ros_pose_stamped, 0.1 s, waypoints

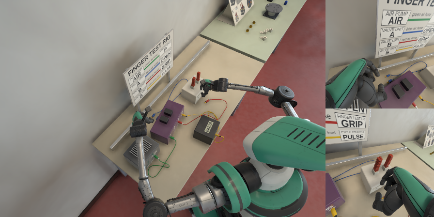R 618 -4 170, 8 34 -94, 93 -37 -6, 12, tips 17 28 106, 17 66 108, 6 44 74, -10 41 66, -21 39 59. L 544 372 250, 18 -61 -77, -90 -43 12, 12, tips 18 -28 106, 17 -66 108, 7 -44 74, -10 -40 66, -21 -39 60. Base. Camera 5 476 1185, 50 -18 -85, -40 -92 -5
right_pose: {position: {x: 0.6182, y: -0.0040, z: 0.1702}, orientation: {x: -0.819, y: -0.546, z: -0.127, w: 0.120}}
right_gripper: {position: 0.0116}
right_thumb: {thumb_x: 0.0170, thumb_y: 0.0280, thumb_z: 0.1061}
right_index: {index_x: 0.0174, index_y: 0.0658, index_z: 0.1079}
right_middle: {middle_x: 0.0064, middle_y: 0.0435, middle_z: 0.0742}
right_ring: {ring_x: -0.0103, ring_y: 0.0406, ring_z: 0.0660}
right_little: {little_x: -0.0213, little_y: 0.0395, little_z: 0.0594}
left_pose: {position: {x: 0.5439, y: 0.3723, z: 0.2499}, orientation: {x: 0.807, y: -0.485, z: 0.250, w: 0.226}}
left_gripper: {position: 0.0115}
left_thumb: {thumb_x: 0.0177, thumb_y: -0.0282, thumb_z: 0.1061}
left_index: {index_x: 0.0173, index_y: -0.0657, index_z: 0.1082}
left_middle: {middle_x: 0.0066, middle_y: -0.0437, middle_z: 0.0743}
left_ring: {ring_x: -0.0098, ring_y: -0.0403, ring_z: 0.0661}
left_little: {little_x: -0.0215, little_y: -0.0390, little_z: 0.0596}
base: {forward: 0.0000, left: 0.0000, turn_left: 0.000}

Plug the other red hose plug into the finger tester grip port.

right_pose: {position: {x: 0.6181, y: -0.0033, z: 0.1702}, orientation: {x: -0.820, y: -0.545, z: -0.127, w: 0.120}}
right_gripper: {position: 0.0121}
right_thumb: {thumb_x: 0.0168, thumb_y: 0.0280, thumb_z: 0.1064}
right_index: {index_x: 0.0173, index_y: 0.0655, index_z: 0.1079}
right_middle: {middle_x: 0.0063, middle_y: 0.0438, middle_z: 0.0739}
right_ring: {ring_x: -0.0103, ring_y: 0.0406, ring_z: 0.0655}
right_little: {little_x: -0.0218, little_y: 0.0394, little_z: 0.0589}
left_pose: {position: {x: 0.5436, y: 0.3733, z: 0.2494}, orientation: {x: 0.806, y: -0.488, z: 0.250, w: 0.224}}
left_gripper: {position: 0.0116}
left_thumb: {thumb_x: 0.0177, thumb_y: -0.0281, thumb_z: 0.1061}
left_index: {index_x: 0.0168, index_y: -0.0661, index_z: 0.1081}
left_middle: {middle_x: 0.0066, middle_y: -0.0438, middle_z: 0.0735}
left_ring: {ring_x: -0.0099, ring_y: -0.0405, ring_z: 0.0655}
left_little: {little_x: -0.0210, little_y: -0.0391, little_z: 0.0588}
base: {forward: 0.0306, left: -0.0249, turn_left: -0.079}
